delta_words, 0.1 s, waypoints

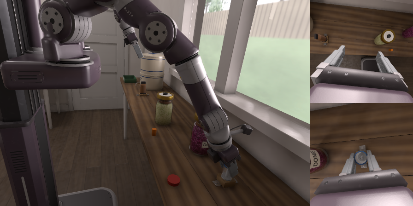R 279 406 498, 46 87 17, 34 1 -94, 35. L -80 117 1086, 46 89 6, 14 0 -99, 94. Base. Camera 1219, 2 35 93, 100 -7 0

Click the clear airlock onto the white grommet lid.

R right 0 tipaway 0 close 10 L right 0 cw 1 B500500500
